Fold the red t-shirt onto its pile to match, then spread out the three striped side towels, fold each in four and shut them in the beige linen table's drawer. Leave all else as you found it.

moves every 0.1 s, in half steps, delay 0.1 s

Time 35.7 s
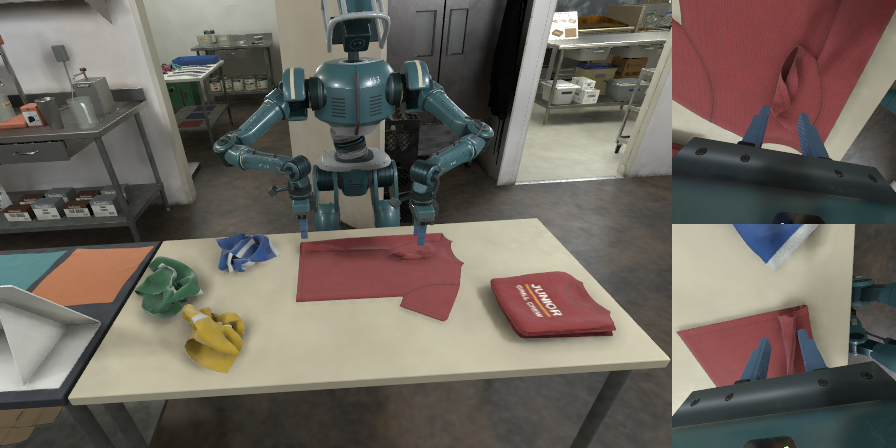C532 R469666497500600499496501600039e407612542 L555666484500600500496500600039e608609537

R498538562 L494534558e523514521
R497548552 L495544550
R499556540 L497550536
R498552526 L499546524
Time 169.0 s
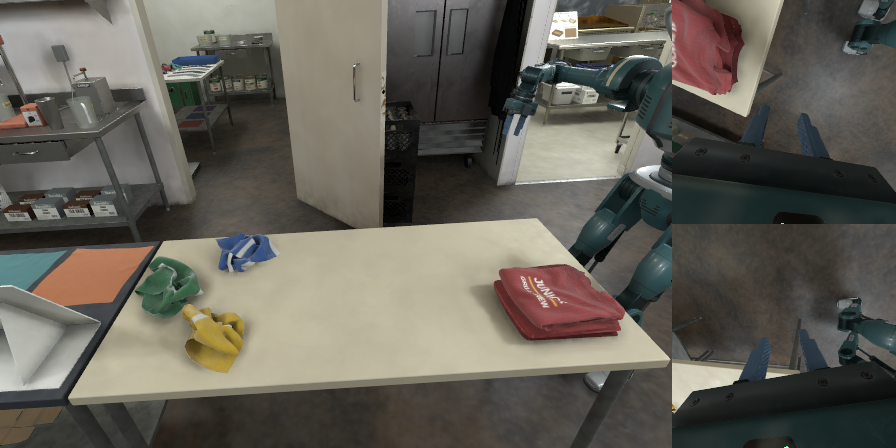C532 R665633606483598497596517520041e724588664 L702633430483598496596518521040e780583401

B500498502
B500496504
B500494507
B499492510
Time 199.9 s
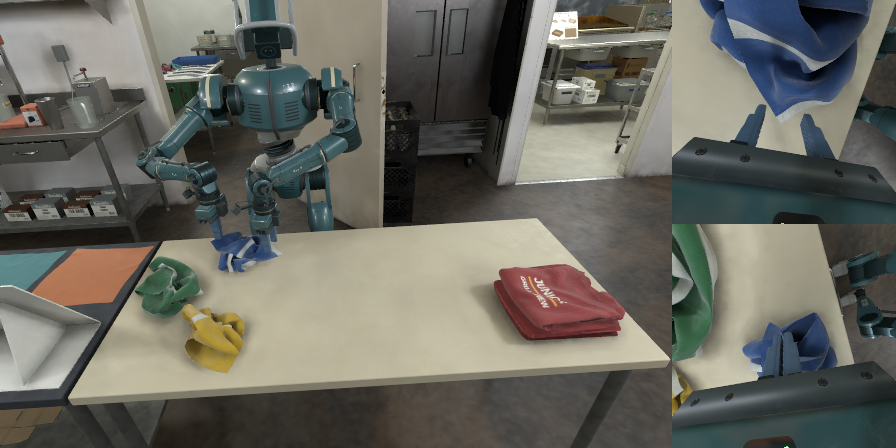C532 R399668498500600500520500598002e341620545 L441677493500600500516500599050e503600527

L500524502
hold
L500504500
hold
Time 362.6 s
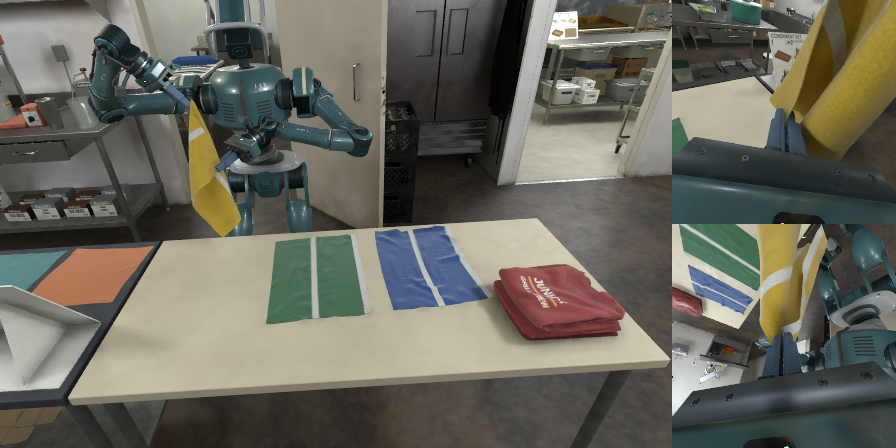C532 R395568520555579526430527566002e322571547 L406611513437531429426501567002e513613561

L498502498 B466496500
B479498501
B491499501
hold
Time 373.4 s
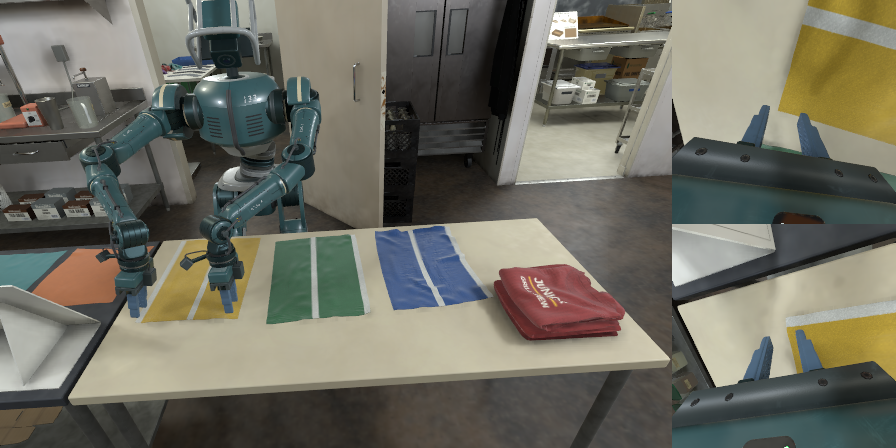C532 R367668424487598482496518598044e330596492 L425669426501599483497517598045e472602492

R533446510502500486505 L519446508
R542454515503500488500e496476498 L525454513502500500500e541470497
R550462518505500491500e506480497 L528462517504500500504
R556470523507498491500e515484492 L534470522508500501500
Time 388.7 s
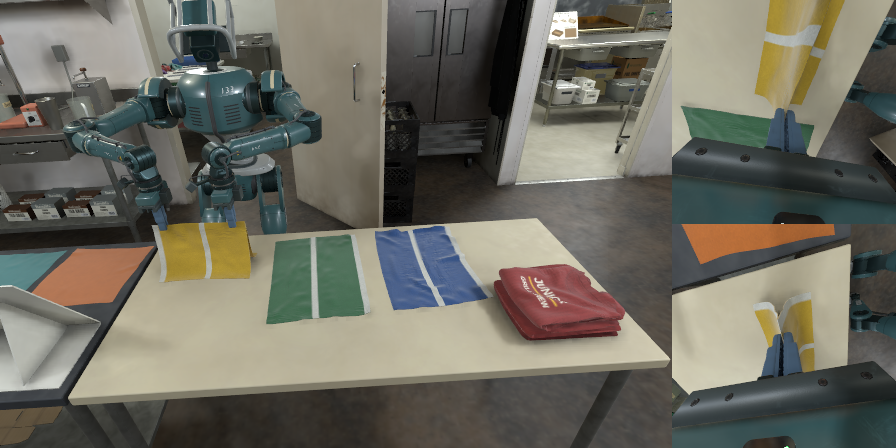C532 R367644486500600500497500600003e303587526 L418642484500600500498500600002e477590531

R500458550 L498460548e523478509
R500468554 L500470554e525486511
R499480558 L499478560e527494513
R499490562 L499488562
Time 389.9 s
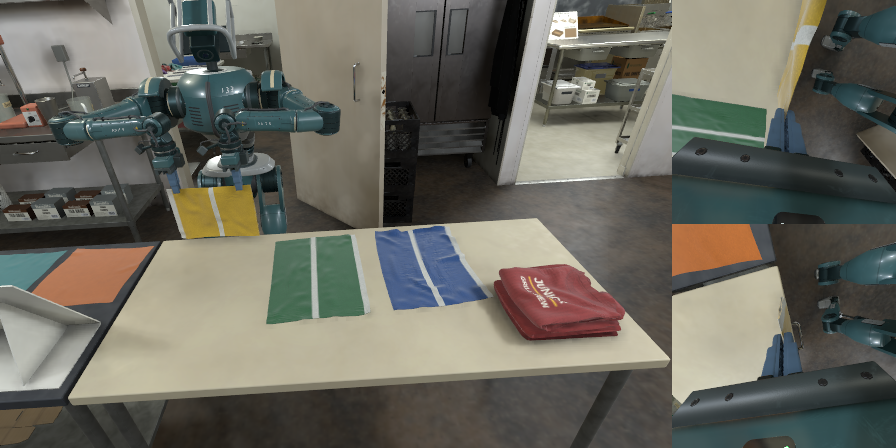C532 R366637523500600500497500600003e291584532 L417635522500600500498500600002e490588538

R498522552502500500500 L500522554e509510507
R499540538 L499540538
R499554522 L499554522
R501552512 L499550510
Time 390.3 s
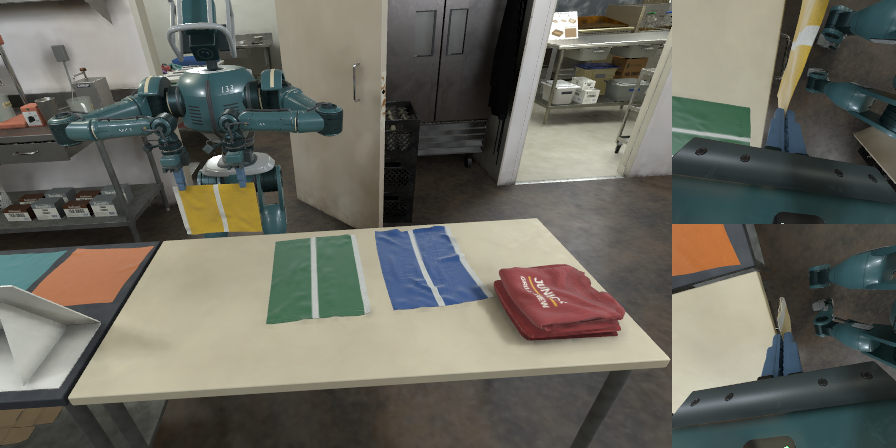C532 R366643533500600500497500600003e290588532 L417642532500600501498499600002e491592539

R499536506 L499536506
R500518502 L500520502
R500506500
hold
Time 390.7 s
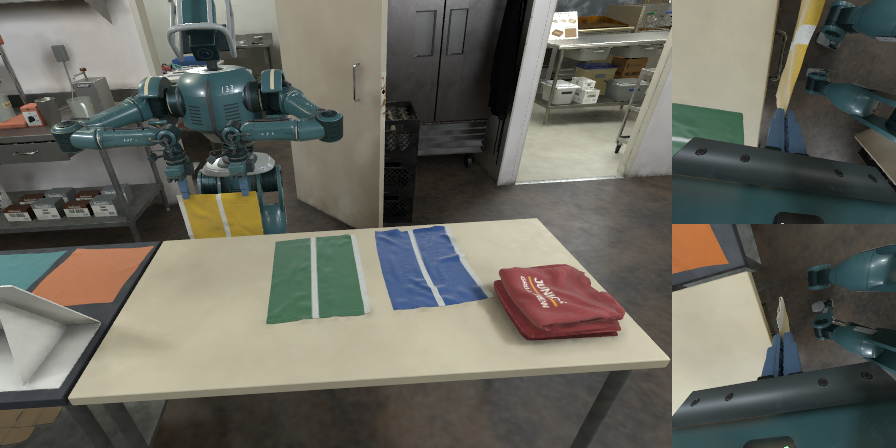C532 R366650534500600501497499600003e290591532 L417648533500600501498499600002e491595540

hold
hold
hold
hold
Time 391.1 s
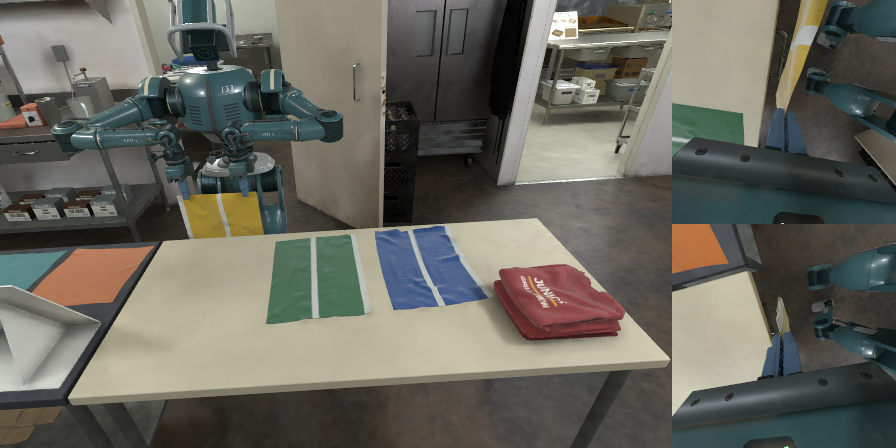C532 R366650534500600501497499600003e290591532 L417648533500600501498499600002e491595540

hold
hold
hold
hold
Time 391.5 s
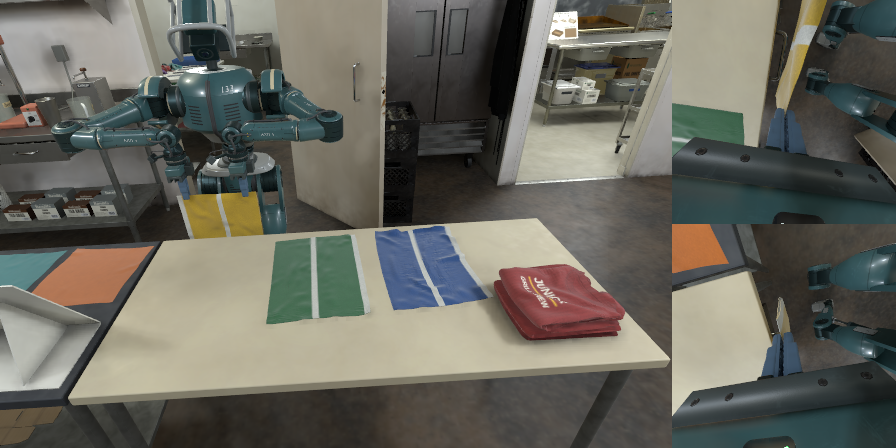C532 R366650534500600501497499600003e290591532 L417648533500600501498499600002e491595540

hold
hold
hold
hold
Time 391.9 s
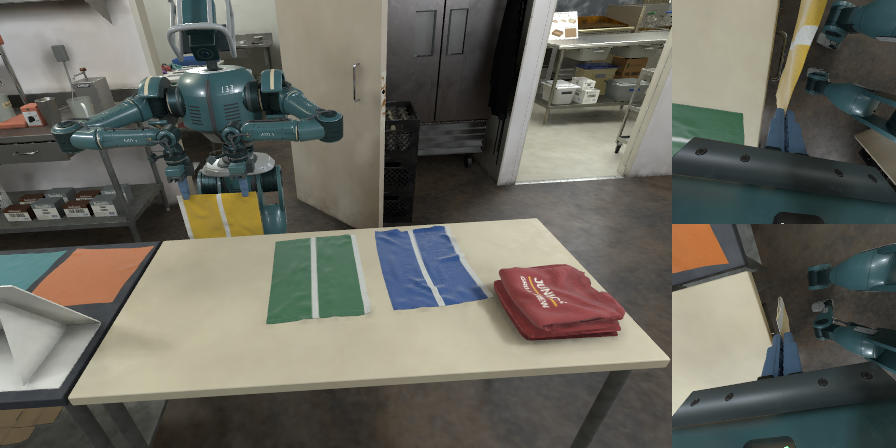C532 R366650534500600501497499600003e290591532 L417648533500600501498499600002e491595540

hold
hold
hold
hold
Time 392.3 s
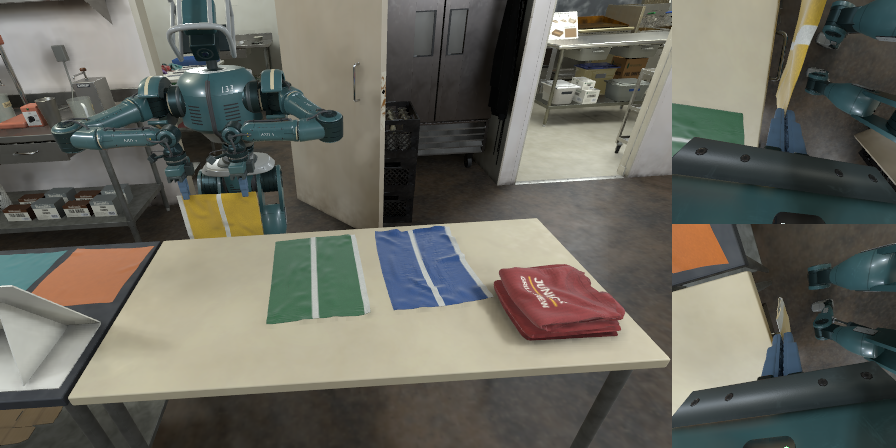C532 R366650534500600501497499600003e290591532 L417648533500600501498499600002e491595540

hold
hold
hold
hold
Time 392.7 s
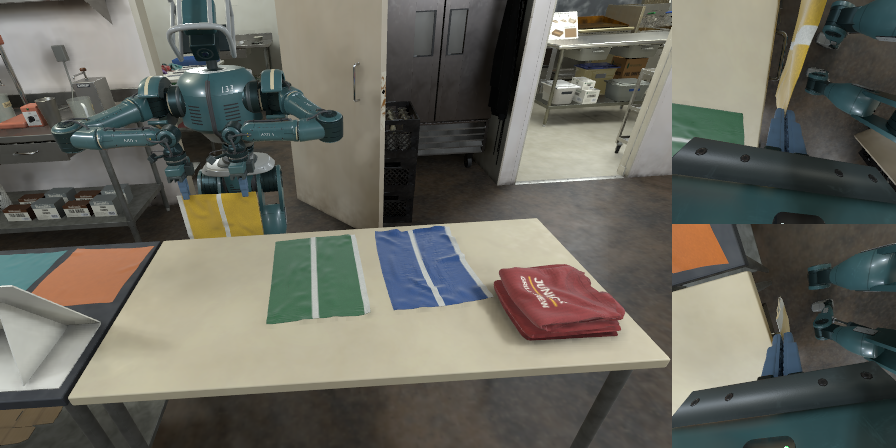C532 R366650534500600501497499600003e290591532 L417648533500600501498499600002e491595540

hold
R501512492 L499512494
R500526484 L500526486
R501540474 L501542474
R500550466 L500550466498500500500
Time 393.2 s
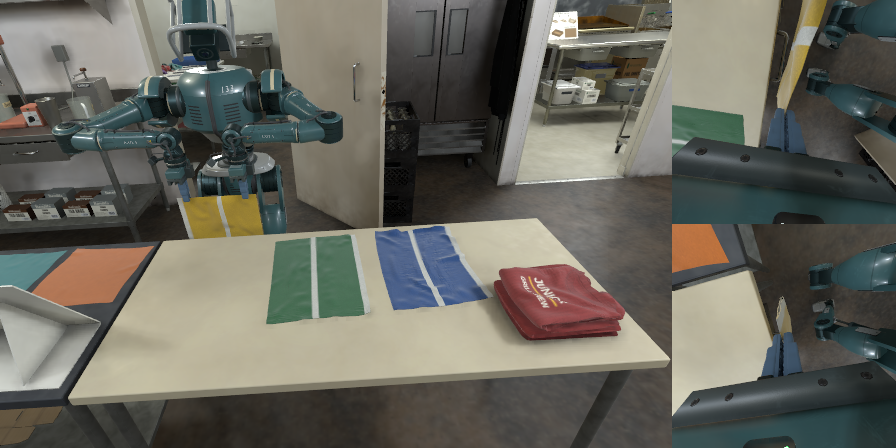C532 R366655531500600501497499600003e291593532 L417653530500600501498499600002e491597540

R501552460498500500500 L501552460
R501550456 L501550456
R502544450 L500546452498498502500
R502540446 L500540448
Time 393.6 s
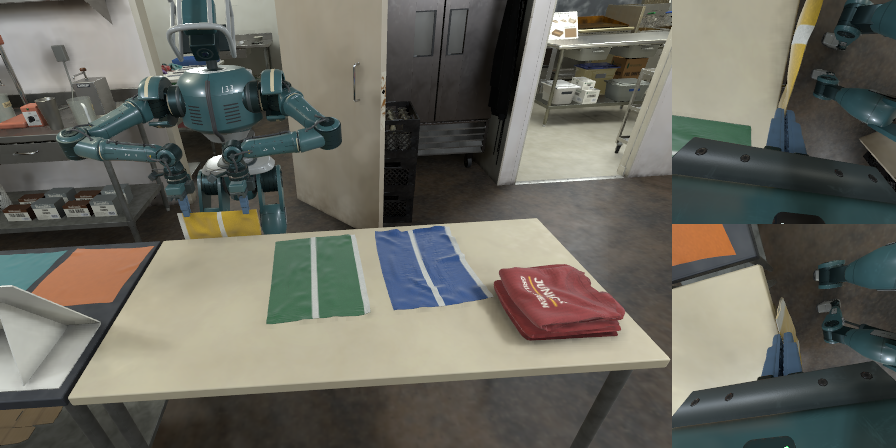C532 R366666522500600500497500600003e292598532 L417664520500600500497500600002e489602540

R501532442 L501532442
R501526438 L501526438
R502518436 L502520436
R502516436e522500488 L502518436
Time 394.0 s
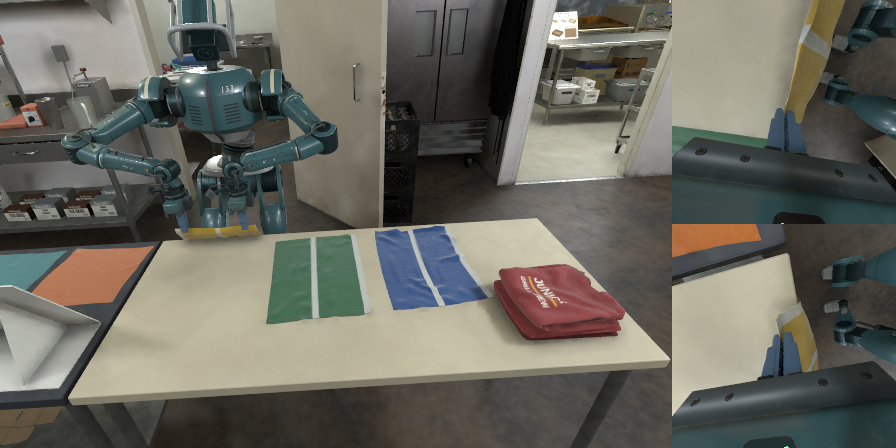C532 R366672509500600500497500600003e296600531 L417670507500600500497500600002e485604538

R502514434e526498487 L502514436
R502512432 L502512434
R502512434 L502512434
R502512434 L502514436
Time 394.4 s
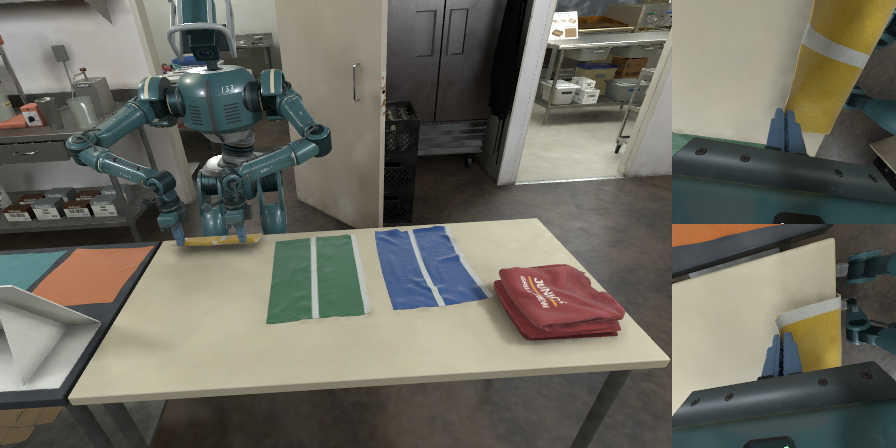C532 R367674496500600500497500600003e302601528 L418673495500600500497500600002e479605535

R502512434 L502514434e458498479
R502514434 L502516434
R502518436 L502516436
R501520438 L501518440
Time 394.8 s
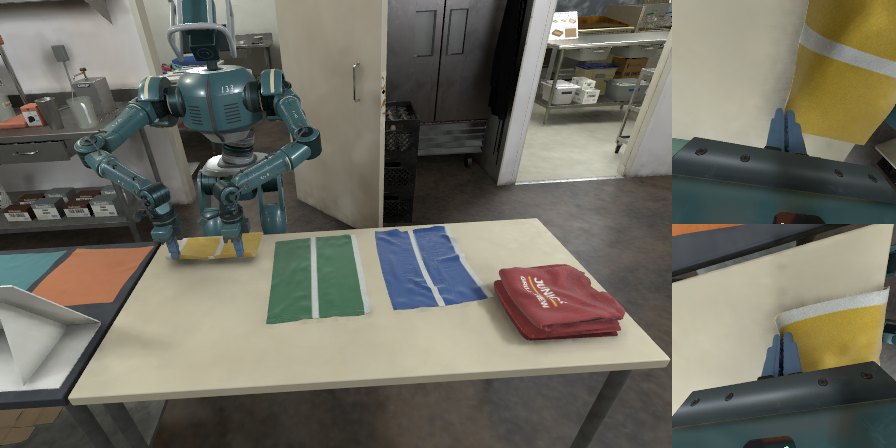C532 R367678482500600501497499600003e311603526 L418676481500600500497500600002e470605531

R502516450 L500518450
R500512464 L500514464
R500506482 L500506482
R501502494 L501502494
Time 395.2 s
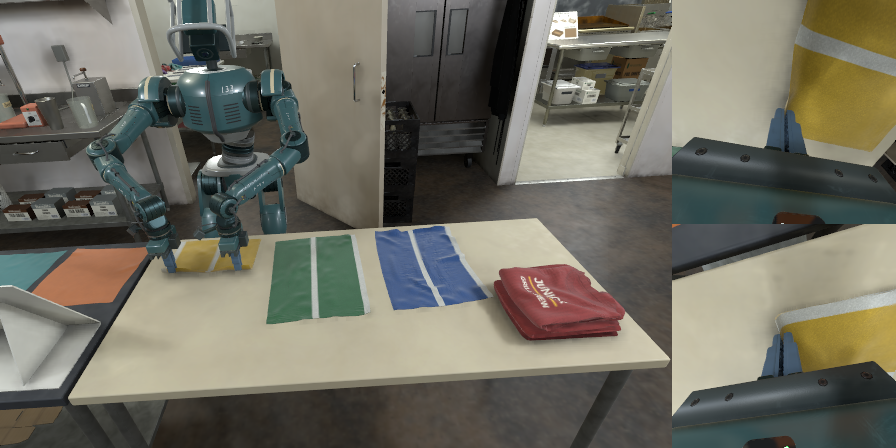C532 R367681472500600501497499600003e317605525 L418679471500600500497500600002e462607529

hold
hold
R498502500498500500506 L500500500502500498510
R498502498498500500518 L500500500502502498518
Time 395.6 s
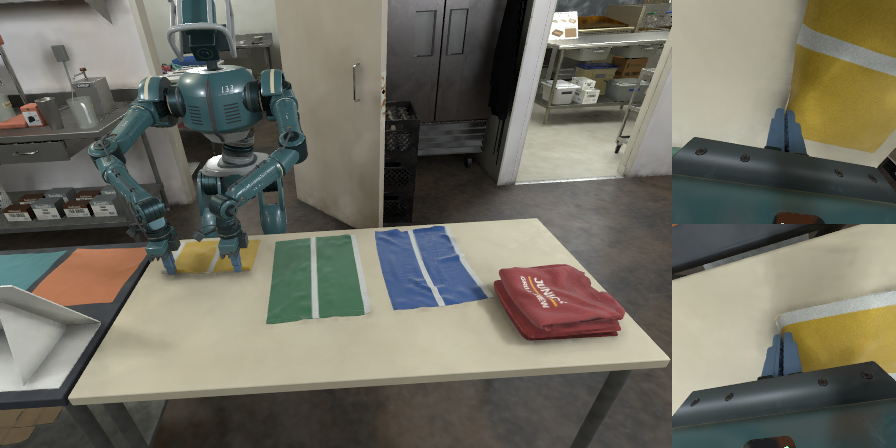C532 R367681472500600500497500600005e317605525 L418680471500600500497500600004e462607529

R500500496 L500500498
R501496494500502500520 L500498496500500500521
R501490492 L501490492
R499482492500500500514 L499480490500500500514
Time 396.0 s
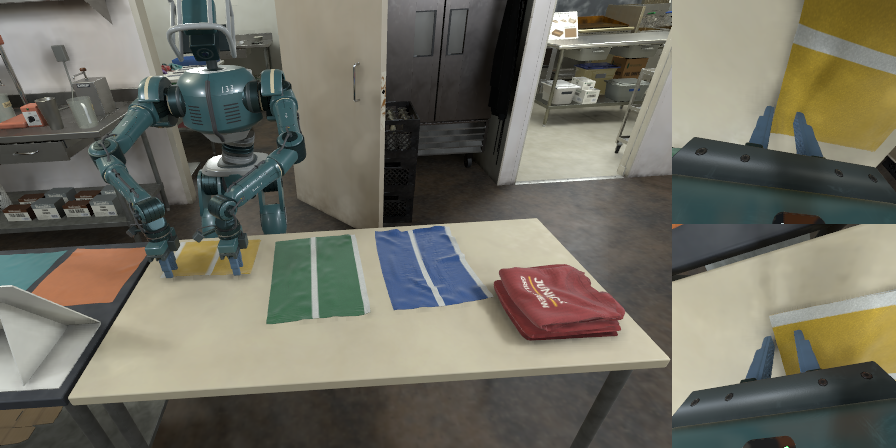C532 R367680471500600500498500600034e318605524 L419679470500600500497500600034e461606529

R500464496 L501464494
R500448498e491470493 L500450498500500500503
R500448500e489470495 L500450498
R500462502e493476495 L500462500
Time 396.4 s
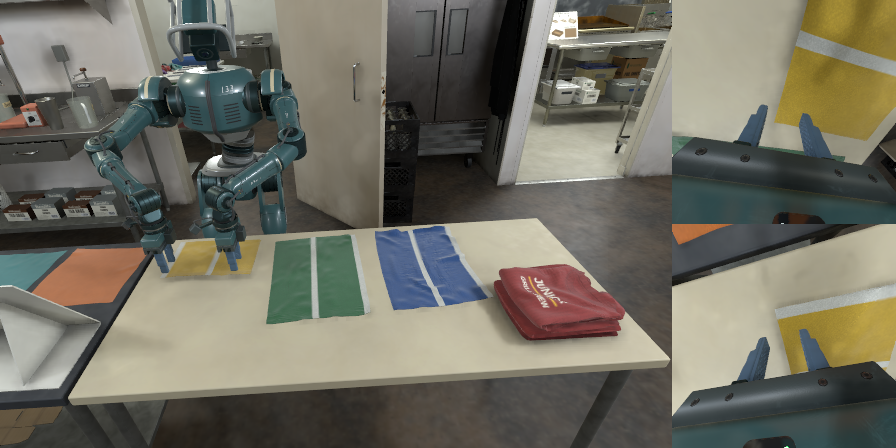C532 R367671470500600499497501600043e316599524 L419670469500600500497500600045e462602528

R500482500e498490498 L500480500
hold
L500500500
hold
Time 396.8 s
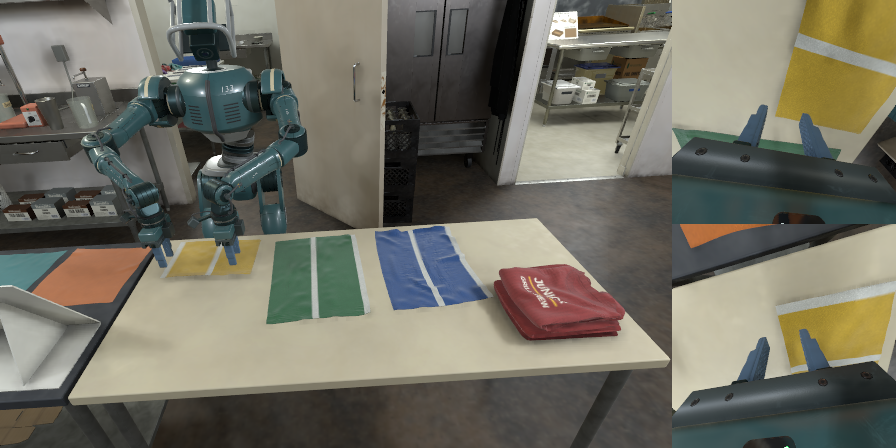C532 R367669470500600500497500600043e316598523 L419667469500600500497500600045e463601528

R500500502500502500503 L500500500500502500500
R503498510500508500500 L498498498500508502500
R504496521500514498500 L495496495502514502503
R508494533498524496500 L491494493502524504500
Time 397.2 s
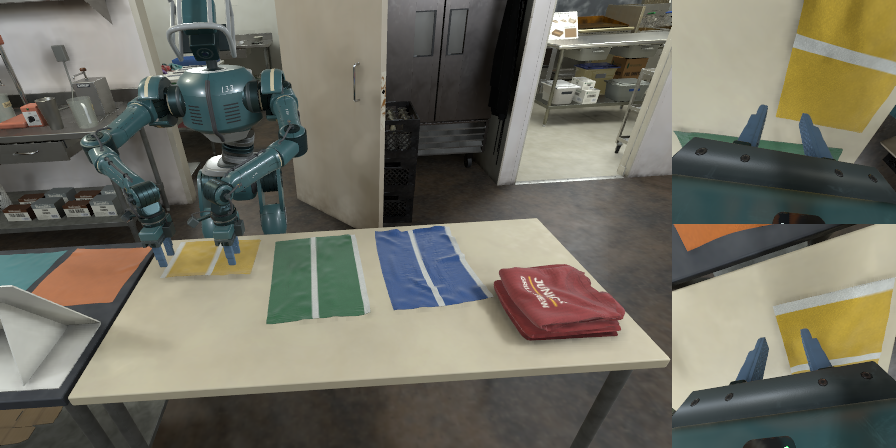C532 R368668472501600499503501600046e314598524 L418667469499600501503499600048e462601528

R511494544498530496504 L485494492502532504500
R515494546498534496500 L487494494502534504500
R515494544499534494500 L484494496502534504503
R515496542501534494500 L485494494501534506500
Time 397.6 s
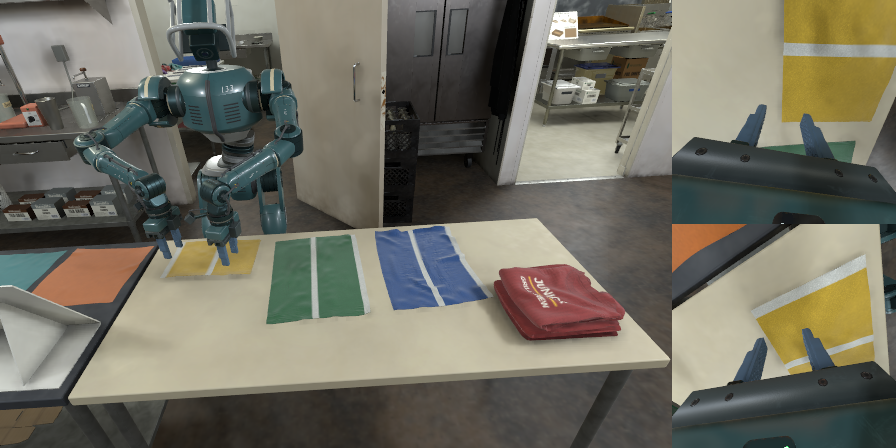C532 R371667482504600497527502596050e308599526 L415665467497600503527498596051e459600527

R515496542500536496503e488496503 L482496496502534504500
R515498540500536496500 L482498498500534504500
R516498536500534496500 L482498498500536504503
R516498532500534496500 L484498498502536504500
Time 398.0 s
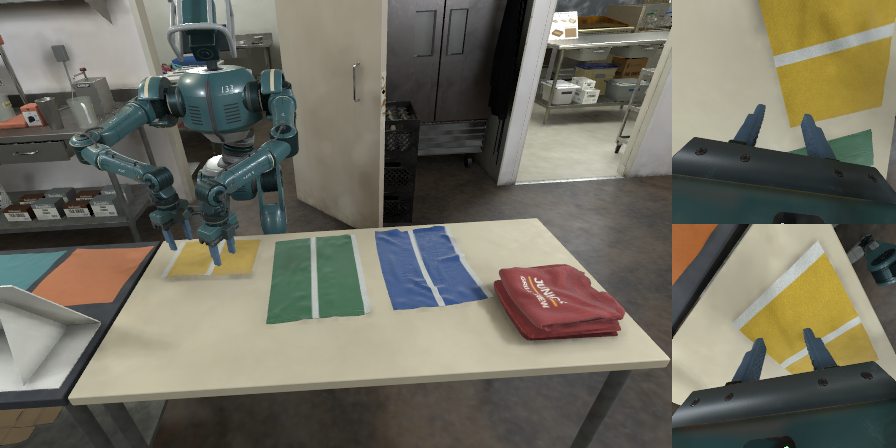C532 R374666490506600496551501586053e305599527 L411665467494600504551499586054e455600526

R519500530500534498500 L482500500502534502500e476492495
R519500528500536498500 L482500500500534502500
R519500526500536496503 L480500500500534502500
R519502524498534496500 L480502502502534502500
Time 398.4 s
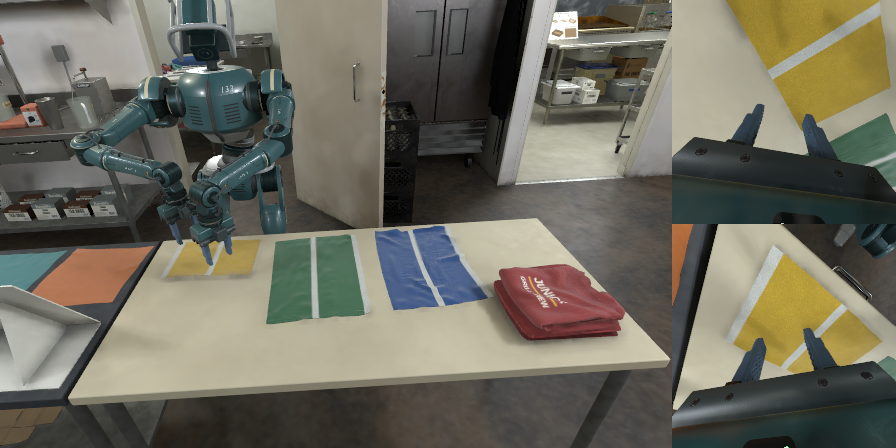C532 R378666496506600494572500570056e305600527 L407665466494600506571500570054e450599526

R519504524498534498500 L479504506502536502503
R521504525500534498500 L479504508502536502500
R521506523500536498500 L479506510502534502500
R522508521498536500500e517506496 L476506511502534500500
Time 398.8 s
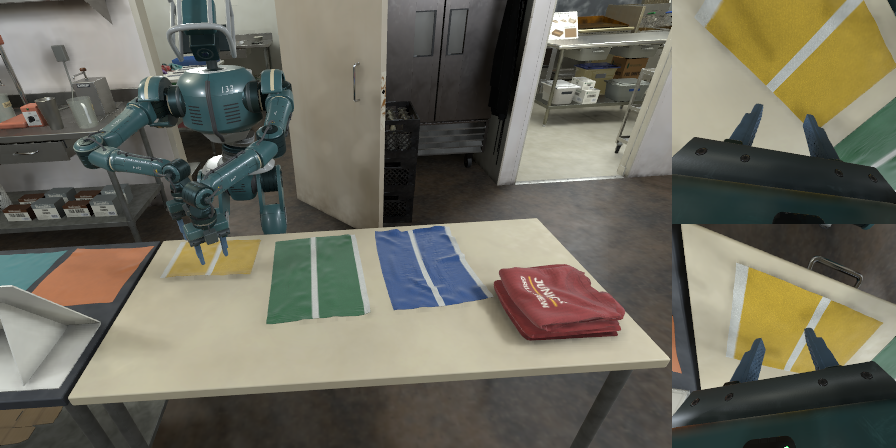C532 R382667501506599492587499549056e307603527 L403665468494599509587500549057e445600526

R524508519498534500503e521504494 L476508513502534500500
R524508517498534500500 L476508515502534500500
R524510515498534500500 L476510517502534500503
R525510513498534500500 L476510519502534500500
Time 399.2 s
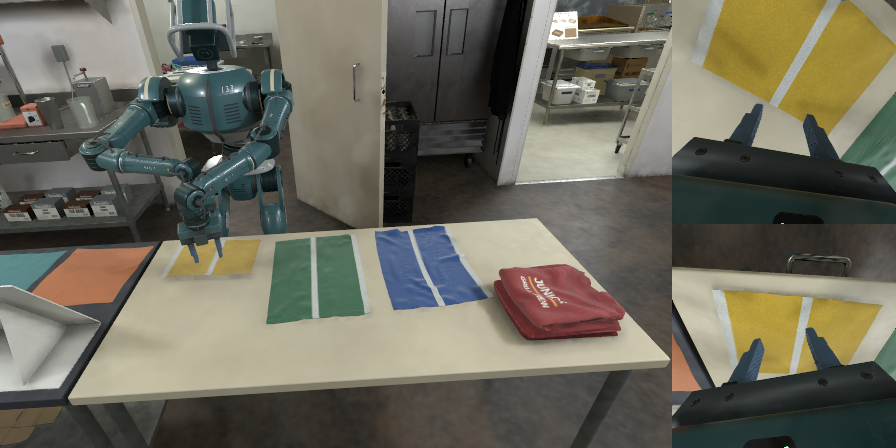C532 R387669505503599489597500525059e312605526 L398667471497599512597500525057e440601526

R525512513498534498500 L476512519502534500500
R519510508498528500500 L480510516502528500500
R515508506498520500500 L484508512502520500500
R508504503498510500500 L491504507502510500500
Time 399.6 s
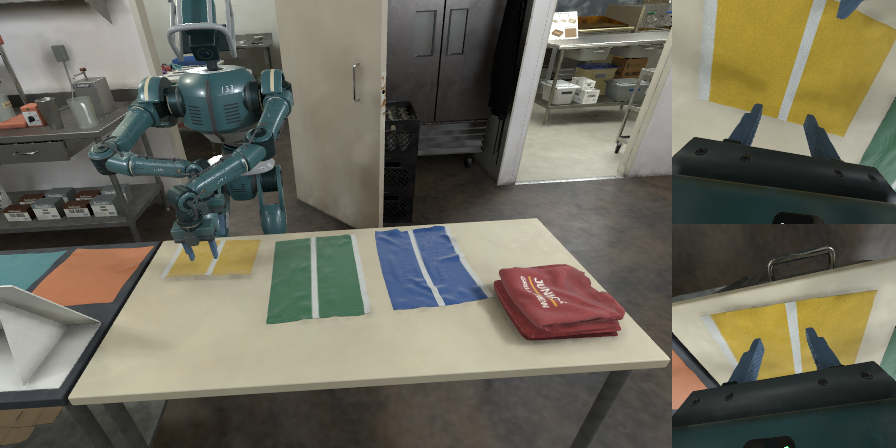C532 R392671507500599487600500504059e317608526 L393669475500599513600500504060e437602527

hold
R500500500500500500500
hold
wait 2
R500520500 L500520500
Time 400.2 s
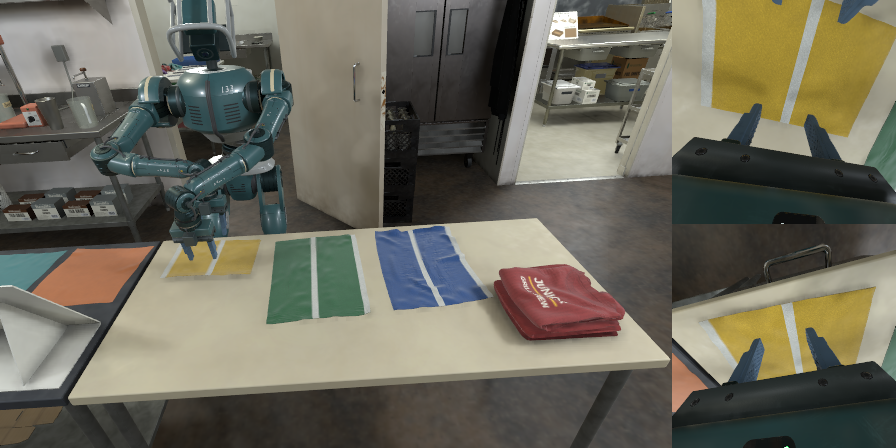C532 R392671507500599486600500503059e318608526 L393670475500599514600500503060e436602527

R502540498 L500540500
R504550498 L498550502
R504546498 L500544502
R502530500 L500528502
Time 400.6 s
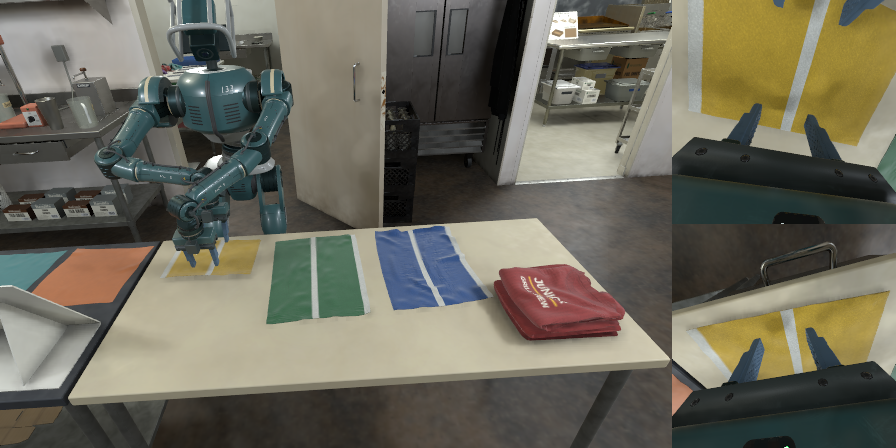C532 R393680507500599487600500503059e319613527 L393679475500599514600500503060e432606529

hold
hold
hold
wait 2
L500500498
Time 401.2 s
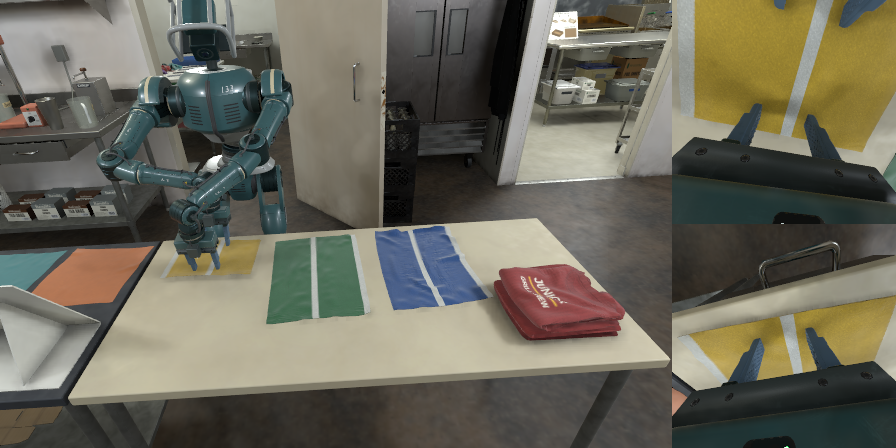C532 R393682507500599486600500503059e319613527 L393680475500599514600500503060e432607529

hold
hold
hold
R500502500
R500504498 L500504500
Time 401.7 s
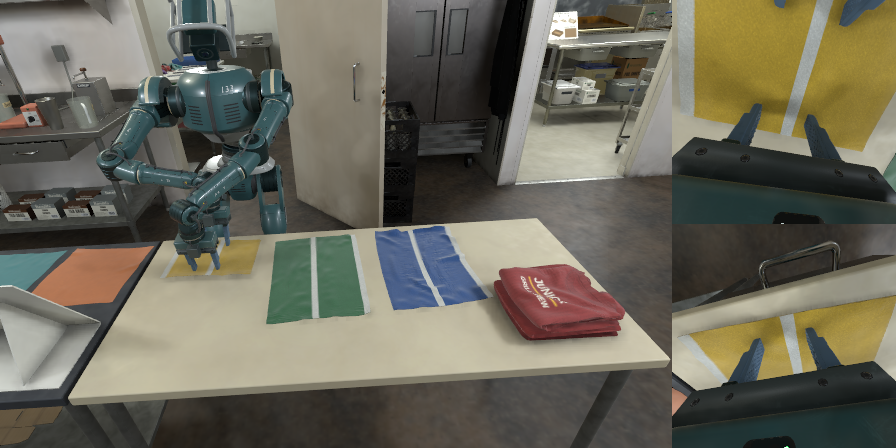C532 R393682507500599486600500503059e319613527 L393680475500599514600500503060e431607529

R500508498 L500506500
R500508500 L500508502
R500508500 L500508502
L500508500
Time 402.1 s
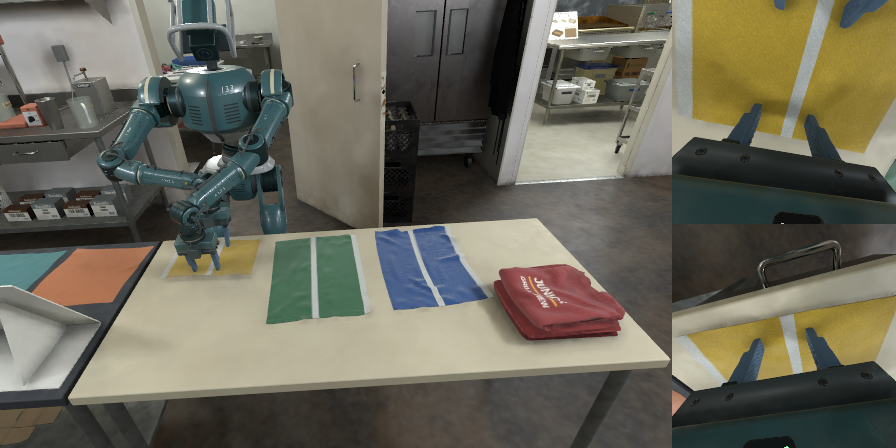C532 R393682507500599486600500503059e319614527 L393681475500599514600500503060e431608529

L500508500500500500497
L500510502500500500496
hold
L504508500502500500503
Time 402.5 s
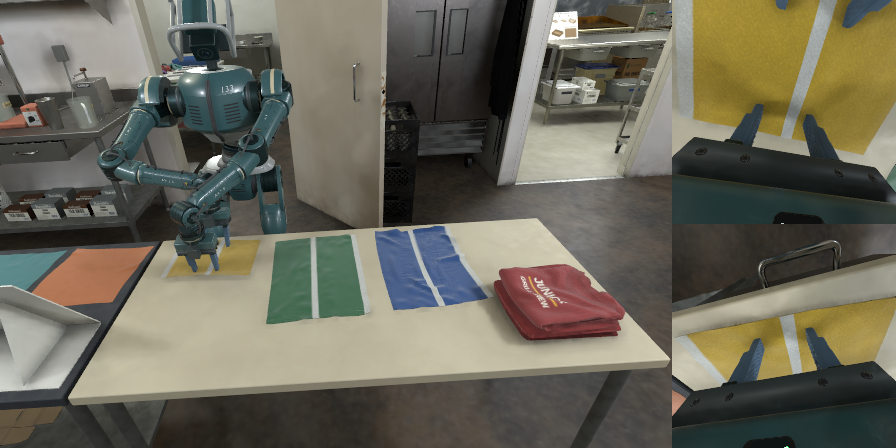C532 R393682507500599486600500503059e320614527 L392681475499599513600500503057e431608529

R500510500500500500494 L504508500502500500497
R500508500
hold
hold
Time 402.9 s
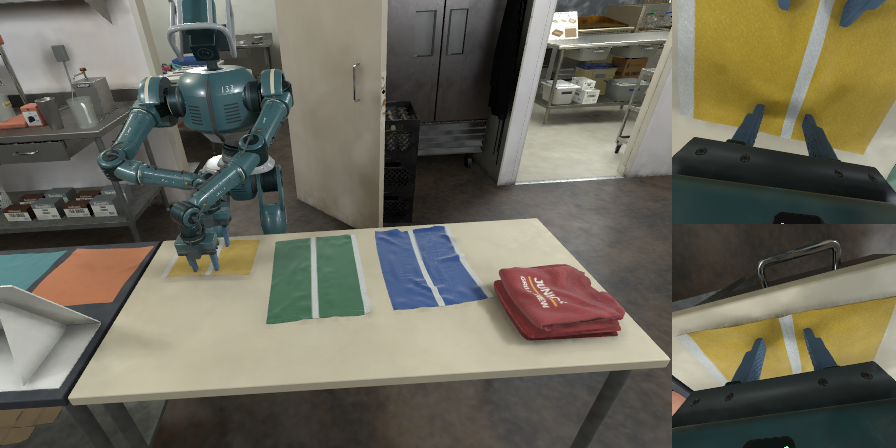C532 R393682507500599486600500503054e320614527 L392681475499599513600501503054e430608529

R498508500500500500495 L502508502500500498494
hold
hold
L502508500502500500500
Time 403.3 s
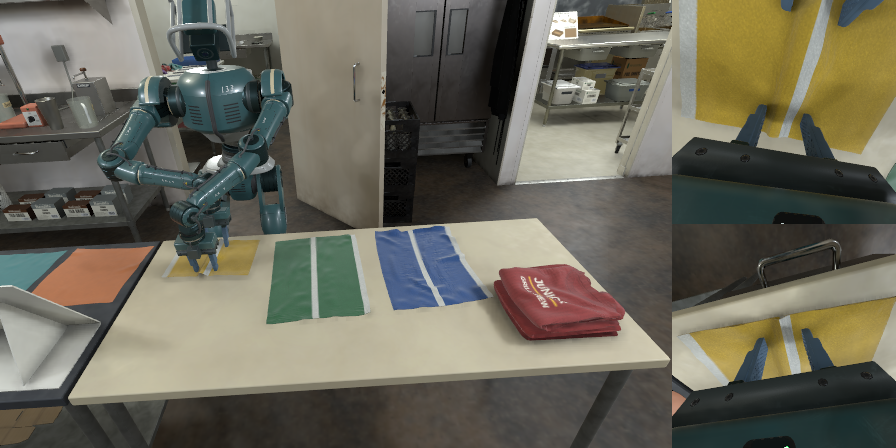C532 R393682507501599486600500503049e320614527 L392681475499599513600500503048e431608529

R498508500500502500495 L502508502502500500496
hold
hold
hold
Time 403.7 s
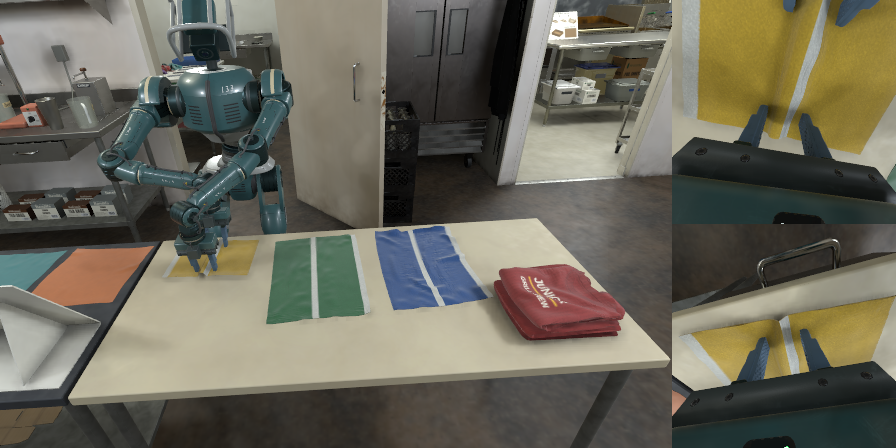C532 R393682507501599485600500502044e319614527 L392681475499599513600500503045e431608529

R500510500502500500494 L502508502502500498494
hold
R498508502
L504508500500500500500
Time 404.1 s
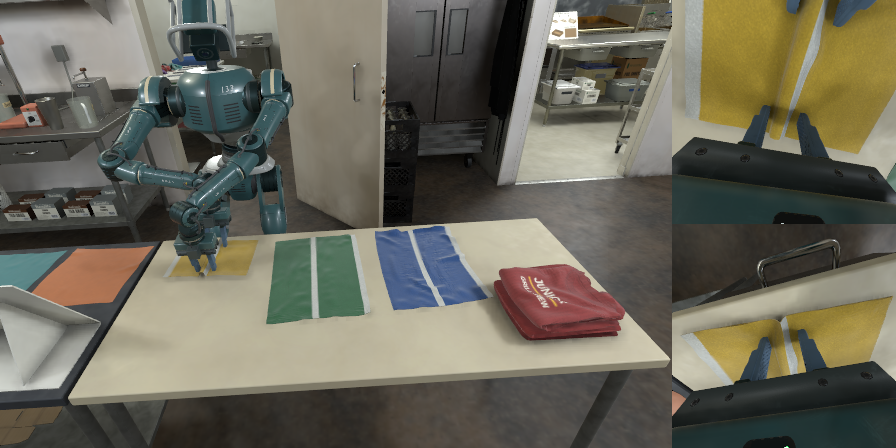C532 R393682507501599486600500502039e320614527 L392681475500599514600500503039e430608530

R498508500500500500496 L504510500500500500496
hold
L502508502
R500510500
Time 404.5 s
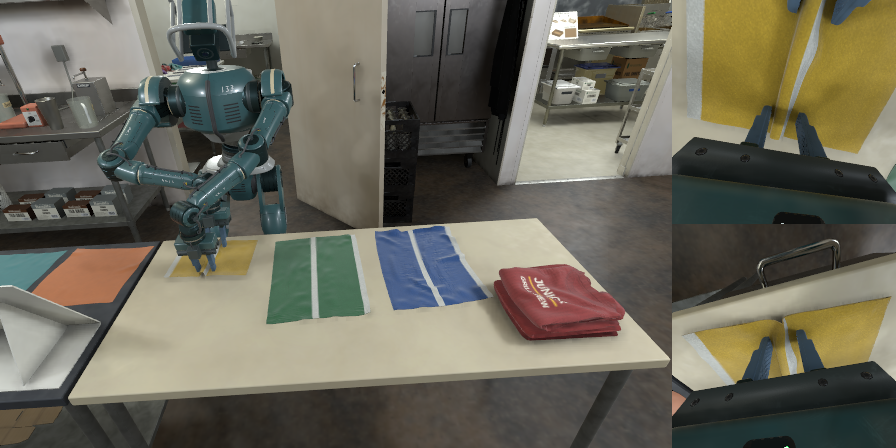C532 R393682507501599486600500503035e319614528 L392681475499599513600500503035e431608529

R500510502500500500494 L502508502502500500494
hold
R498508502
hold
R498510500502500502495 L502510502500500498495
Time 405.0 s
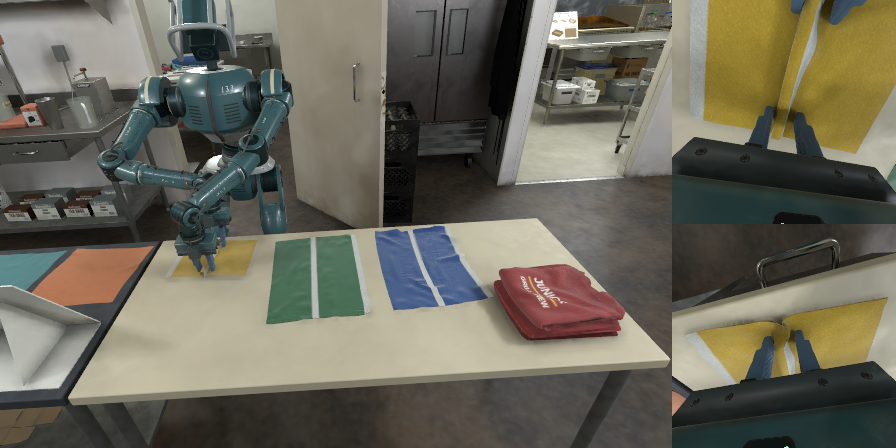C532 R393682507501599485600500503029e319614528 L392681475499599513600501503030e431608529

hold
R498508502 L502508502
L502508502502500500500
R498508500500500500495 L502508502502500500495
